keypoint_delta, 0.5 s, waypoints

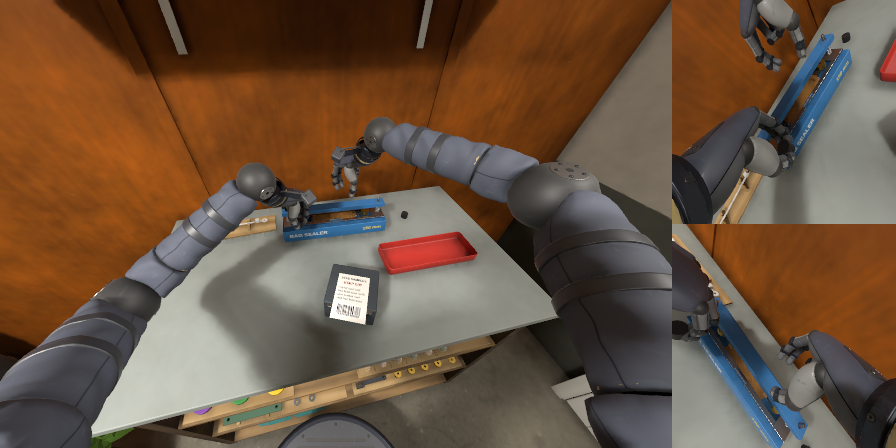R 27 388 571, 0 100 0, -56 0 83, 44, tips 13 17 124, 25 76 126, 5 76 126, -10 40 65, -21 39 59. L -103 430 468, 0 100 1, -34 1 -94, 15, tips 15 -33 124, 24 -61 125, 6 -65 125, -10 -43 56, -22 -42 51. Base. Head 0 43. Camera 547, 0 68 73, 100 0 0

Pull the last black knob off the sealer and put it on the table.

R588501516482500487519500513t501500500i498501499m501500499r500500501l500500500 L549569427503499513496500484t502485495i498509497m500508497r500500500l501500500 B500500500 E501500
